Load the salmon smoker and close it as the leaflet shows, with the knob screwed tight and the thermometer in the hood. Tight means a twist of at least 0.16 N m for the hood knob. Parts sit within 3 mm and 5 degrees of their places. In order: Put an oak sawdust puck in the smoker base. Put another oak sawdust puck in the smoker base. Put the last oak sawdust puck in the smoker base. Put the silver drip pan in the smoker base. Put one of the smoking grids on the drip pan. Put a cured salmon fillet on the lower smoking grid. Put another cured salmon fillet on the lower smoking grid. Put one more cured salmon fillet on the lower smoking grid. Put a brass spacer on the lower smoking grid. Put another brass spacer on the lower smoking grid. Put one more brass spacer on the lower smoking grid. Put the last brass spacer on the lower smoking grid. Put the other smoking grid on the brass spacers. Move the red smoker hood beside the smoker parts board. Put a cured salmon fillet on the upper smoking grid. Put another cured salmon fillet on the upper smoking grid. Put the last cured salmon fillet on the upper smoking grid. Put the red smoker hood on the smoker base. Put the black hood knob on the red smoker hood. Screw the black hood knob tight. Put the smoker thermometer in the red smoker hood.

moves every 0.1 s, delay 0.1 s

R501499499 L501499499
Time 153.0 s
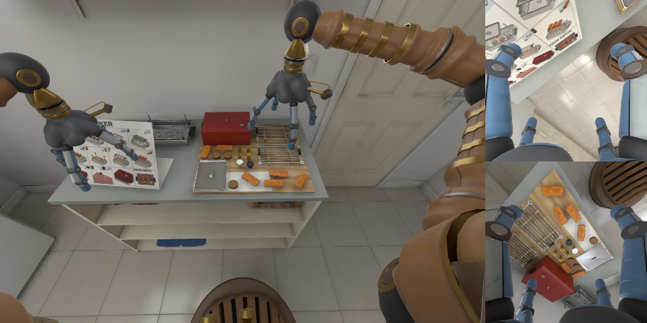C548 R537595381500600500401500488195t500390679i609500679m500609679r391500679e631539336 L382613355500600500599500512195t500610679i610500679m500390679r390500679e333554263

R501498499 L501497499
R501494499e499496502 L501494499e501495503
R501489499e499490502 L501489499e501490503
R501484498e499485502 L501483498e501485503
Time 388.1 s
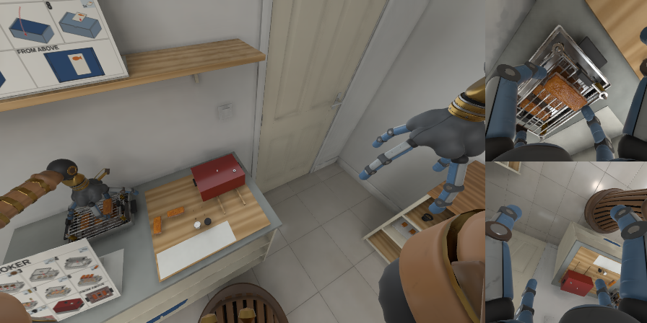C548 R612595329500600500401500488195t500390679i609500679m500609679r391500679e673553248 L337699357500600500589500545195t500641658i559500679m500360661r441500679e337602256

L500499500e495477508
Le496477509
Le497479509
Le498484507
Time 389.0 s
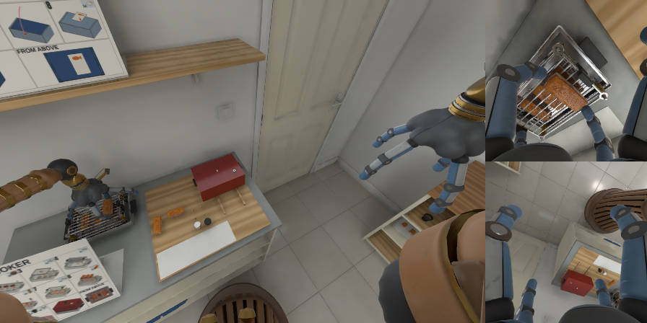C548 R612595329500600500401500488195t500390679i609500679m500609679r391500679e673553248 L337699357500600500589500545195t500641658i560500679m500360661r440500679e334589260

L504478498
L517477494501502500500
L532483491500503500500e497488493
L540493489500503500500e499494499
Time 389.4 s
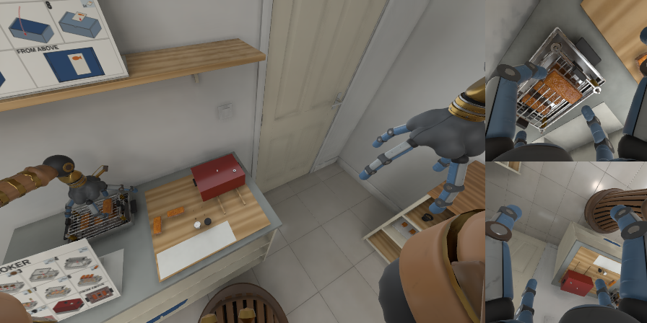C548 R612595329500600500401500488195t500390679i609500679m500609679r391500679e673553248 L340692356500600500590500544195t500641658i560500679m500360661r440500679e333586257

L545504488500503500500e501504502
L547510488499503499500e502508504
L547511488499503499500e502507505
L547510487500503500500e503509507
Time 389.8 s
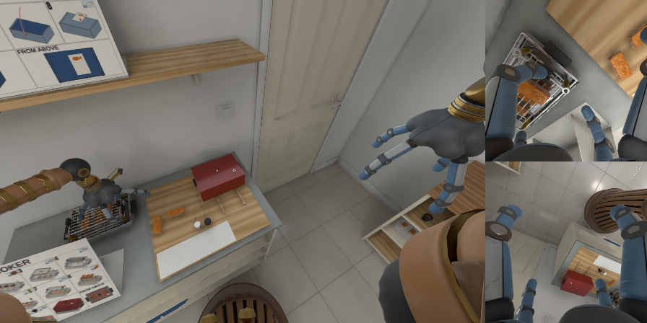C548 R612595329500600500401500488195t500390679i609500679m500609679r391500679e672553249 L359693351500600500592500540195t500641658i560500679m500360661r440500679e333586257

L547509487500504500500e503510507
L547509487500504499500e504511510
L546510488500503499500e505513511
L541515488500503499500e507517512
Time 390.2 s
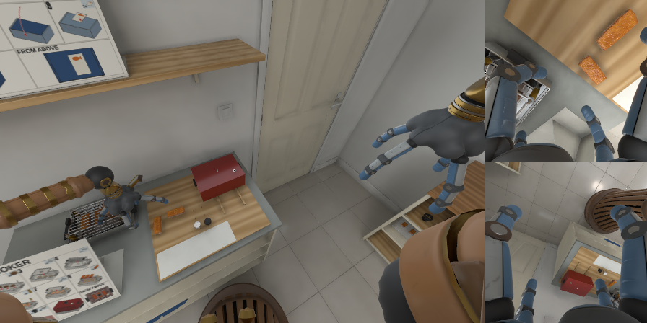C548 R612595329500600500401500488195t500390679i609500679m500609679r391500679e673553248 L380697346500600500594500535195t500641658i560500679m500360661r440500679e334589260

L534519491500503500500e507518512
L521521494e506517508
L508518497e505513505
L501510498
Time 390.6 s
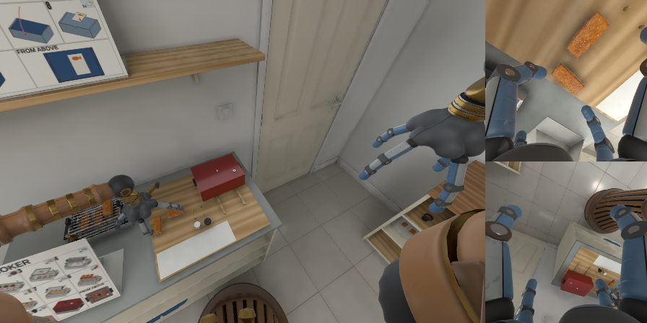C548 R612595329500600500401500488195t500390679i609500679m500609679r391500679e672553248 L395707342499600500595500531195t500641658i560500679m500360661r440500679e337598265

L500502498500500499500
hold
hold
hold
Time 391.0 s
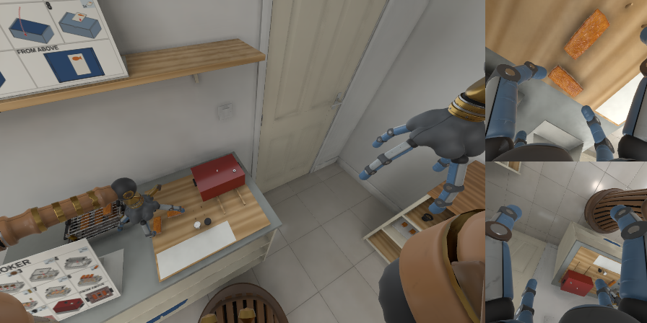C548 R612595329500600500401500488195t500390679i609500679m500609679r391500679e672553248 L395708342500600500595500531195t500641658i560500679m500360661r440500679e337599264

L499500500
L499504500
L500512499
L500518498
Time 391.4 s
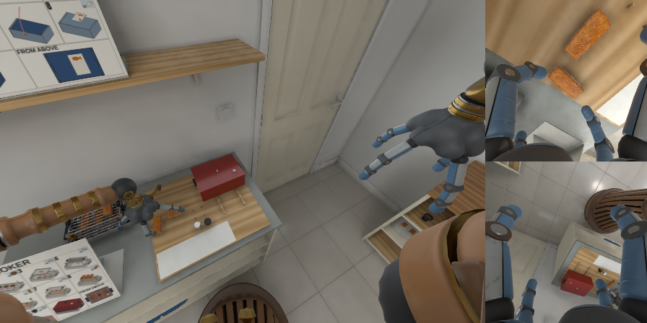C548 R612595329500600500401500488195t500390679i609500679m500609679r391500679e672553249 L395710342500600500595500531195t500641658i560500679m500360661r440500679e337599265

L500520498e505511504
L499519499
L500514499
L501508499
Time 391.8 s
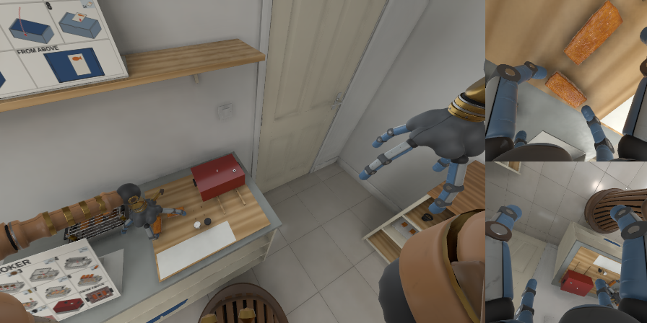C548 R612595329500600500401500488195t500390679i609500679m500609679r391500679e672553248 L395719342500600500595500531195t500641658i560500679m500360661r440500679e339604265

L500503499
hold
hold
hold
hold
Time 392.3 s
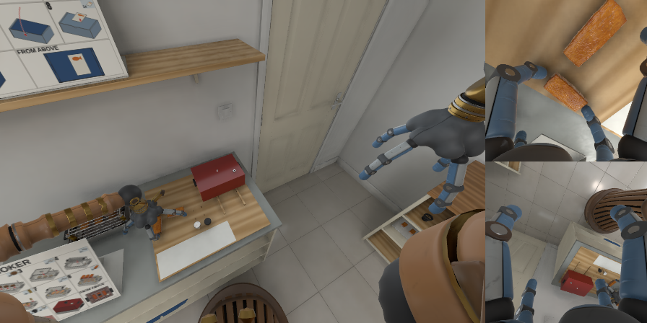C548 R612595329500600500401500488195t500390679i609500679m500609679r391500679e672553248 L395720342500600500595500531195t500641658i560500679m500360661r440500679e340606265

hold
L499499499
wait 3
Li496500501r504500501
hold
hold
Li496500501r504500501
